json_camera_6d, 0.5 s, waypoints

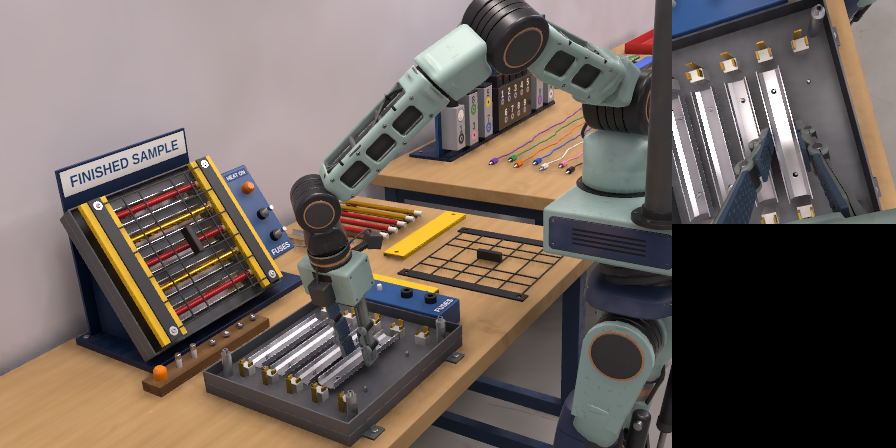R 35 200 1323, 23 82 53, 80 15 -59, 32. Base. Camera 714, -8 -93 -36
{"arm": {"position": [0.035, 0.200, 1.323], "rotation": [0.559, -0.555, 0.616, 0.797, 0.152, -0.585], "gripper": 0.032}, "base": [0.000, 0.000, 0.000]}

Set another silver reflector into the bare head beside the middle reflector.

{"arm": {"position": [0.036, 0.207, 1.326], "rotation": [0.559, -0.553, 0.617, 0.797, 0.153, -0.585], "gripper": 0.028}, "base": [0.000, 0.000, 0.000]}
